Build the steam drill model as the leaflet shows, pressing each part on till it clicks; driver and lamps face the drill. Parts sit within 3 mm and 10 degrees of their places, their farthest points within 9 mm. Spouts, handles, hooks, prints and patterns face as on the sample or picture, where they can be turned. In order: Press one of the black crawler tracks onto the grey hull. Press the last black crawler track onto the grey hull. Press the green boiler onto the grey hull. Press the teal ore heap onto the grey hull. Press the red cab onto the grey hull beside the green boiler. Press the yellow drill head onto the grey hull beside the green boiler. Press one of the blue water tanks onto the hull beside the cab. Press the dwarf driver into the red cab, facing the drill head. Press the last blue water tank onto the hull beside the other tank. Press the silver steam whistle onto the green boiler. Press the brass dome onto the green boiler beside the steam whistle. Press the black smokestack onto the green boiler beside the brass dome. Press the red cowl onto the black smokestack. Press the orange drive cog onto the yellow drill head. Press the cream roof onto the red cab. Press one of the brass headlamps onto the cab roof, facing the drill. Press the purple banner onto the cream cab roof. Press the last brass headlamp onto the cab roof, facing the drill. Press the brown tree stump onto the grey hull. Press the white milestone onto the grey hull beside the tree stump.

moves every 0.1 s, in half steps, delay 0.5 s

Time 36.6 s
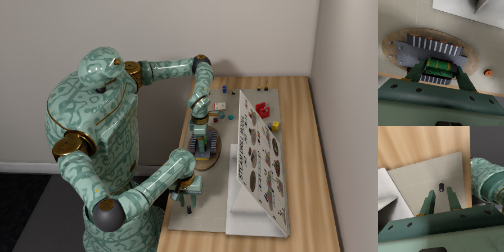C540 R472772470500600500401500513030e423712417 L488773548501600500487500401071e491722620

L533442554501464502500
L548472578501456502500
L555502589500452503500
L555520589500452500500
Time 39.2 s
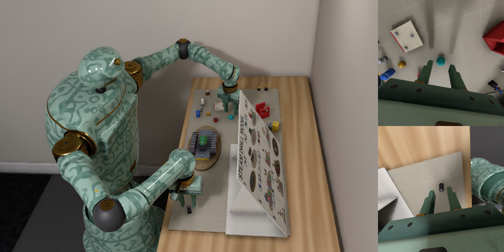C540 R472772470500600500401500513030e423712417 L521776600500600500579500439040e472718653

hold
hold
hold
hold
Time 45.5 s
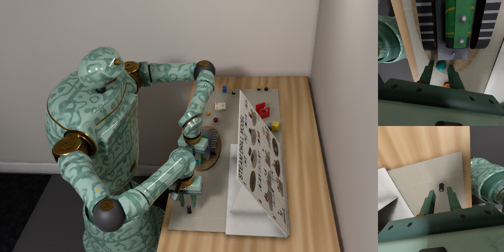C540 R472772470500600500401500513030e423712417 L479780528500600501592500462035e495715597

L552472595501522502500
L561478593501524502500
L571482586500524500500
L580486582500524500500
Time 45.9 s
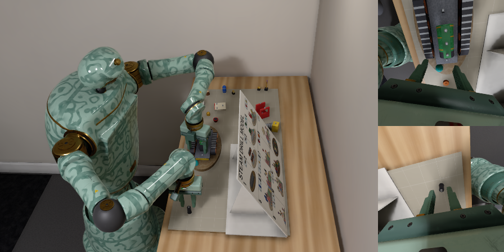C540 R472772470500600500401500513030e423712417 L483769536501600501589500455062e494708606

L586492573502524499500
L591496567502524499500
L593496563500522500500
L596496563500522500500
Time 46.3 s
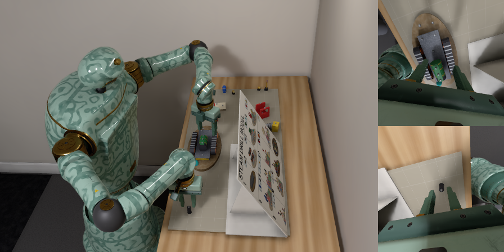C540 R472772470500600500401500513030e422712417 L495762558500600500579500438062e489708627

L596498563502524499500
L594498561500524497500
L594498561500524497500
L596500560502522499500
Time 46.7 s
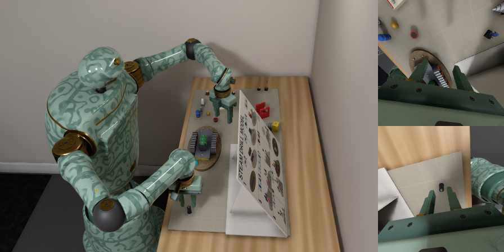C540 R472772470500600500401500513030e422712417 L514760573500600500566500425062e484710638

L593506557502522499500
L585512554500522497500
L561520540500516497500
L536526524502510499500
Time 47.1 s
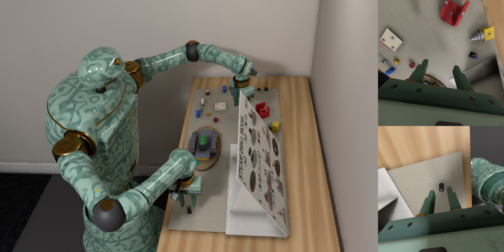C540 R472772470500600500401500513030e423712417 L532759585499600500554500416062e484713638

L518524511
L505518503
L500508500
hold
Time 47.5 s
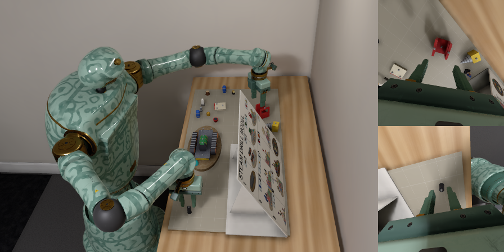C540 R473772470500600500401500513030e423712417 L552760597499600499539500408062e488715629

hold
L500500500
hold
hold
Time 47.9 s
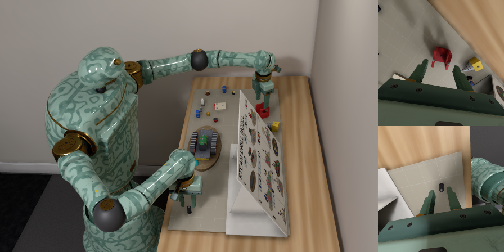C540 R472772470500600500401500513030e423712417 L557765600499600500535500406062e490718626

hold
L503510503
L504522505499500498500
L503524503
L501516502
L500510500
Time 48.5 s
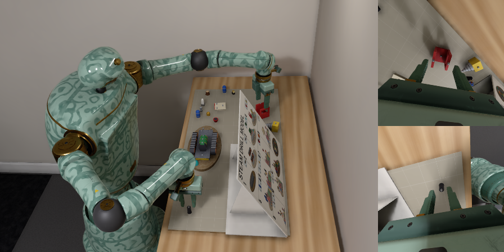C540 R472772470500600500401500513030e423712417 L557765600500600500535500406062e490718625

L497506500
hold
L500500500
L500500500
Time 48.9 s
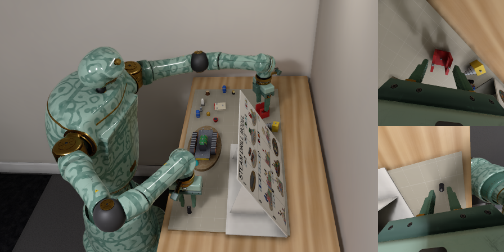C540 R473772470500600500401500513030e423712417 L558769601500600500535500406062e490720625

L500500500500500500460
L498498501500500500460
L497498500500500500460
L497498500500500500490
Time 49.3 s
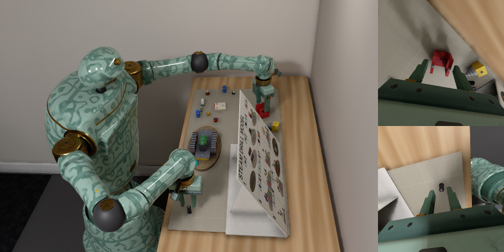C540 R472772470500600500401500513030e423712417 L558770601500600500535499406062e489720626

L500498500500500500490
L500498500500500500490
hold
hold
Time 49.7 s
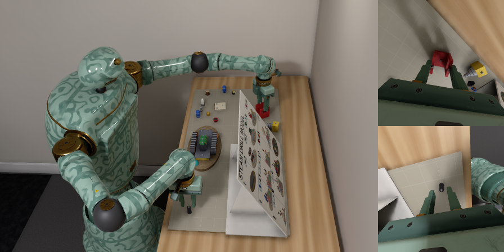C540 R472772470500600500401500513030e423712417 L558771601500600500535500406045e490721625

L493488498500502500500
L484472493500504500500
L465458480500508500500
L438458464500512500500
L416462454500518500500
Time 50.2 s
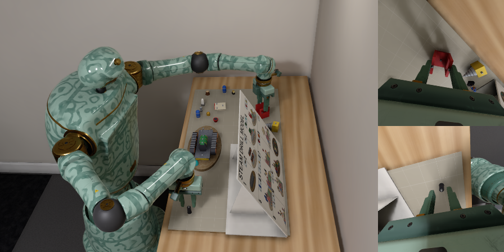C540 R472772470500600500401500513030e423712417 L558771601500600500535500406045e490721625

L403468448500520503500
L401472445500520503500
L401472443500520503500
L401472445500520503500
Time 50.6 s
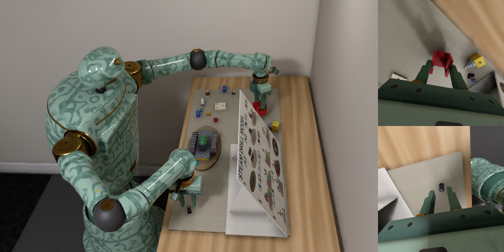C540 R473772470500600500401500513030e423712417 L553764598501600500531500405045e488719629

L399474444500520503500
L399474444500520503500
L401474443500520503500
L402476444498520501500
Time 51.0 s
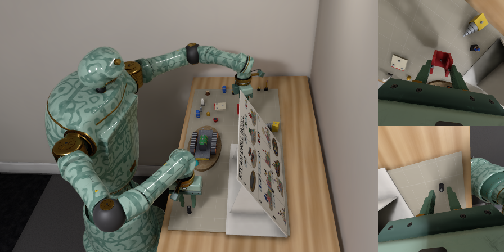C540 R472772470500600500401500513030e423712417 L535759588501600500519500402045e484716638

L405480447498520501500
L420490455500516503500
L440504467500512503500
L465512480
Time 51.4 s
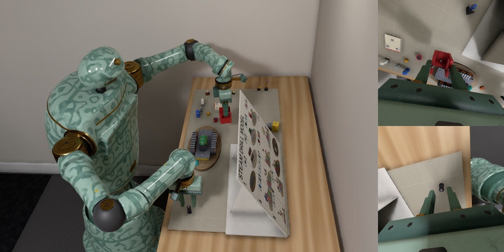C540 R472772470500600500401500513030e423712417 L511753575501600500502500400045e483712640

L485514492
L496510498
L499504498500502500500
hold
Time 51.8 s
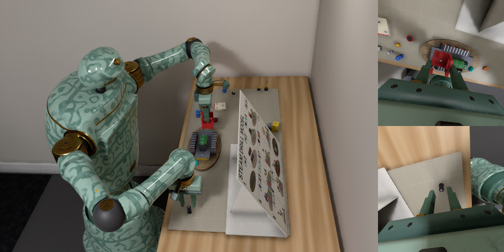C540 R472772470500600500401500513030e423712417 L493750564501600500489500401045e485708636

hold
L498498501
hold
hold
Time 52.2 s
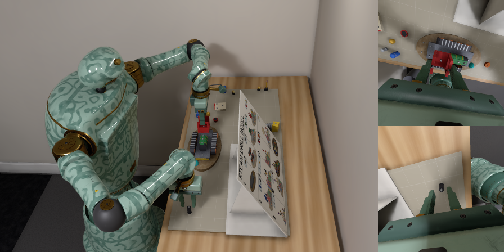C540 R472772470500600500401500513030e423712417 L490753563500600500488500401045e486710634

hold
L498512501
L498526501
L500534500
L499534498499500498500
L497530500
L498524501
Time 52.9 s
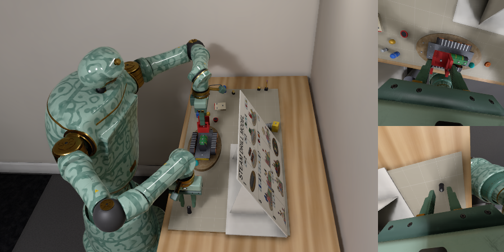C540 R472772470500600500401500513030e423712417 L490753563500600500487500401045e486710634

L500518500
L500512500
L498508501
L498508501
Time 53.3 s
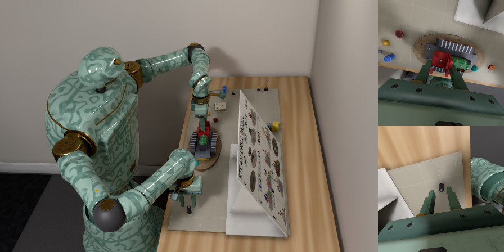C540 R472772470500600500401500513030e423712417 L490760562500600500487500401045e486714634

L500510500
L500514500
L500520500
L498524501
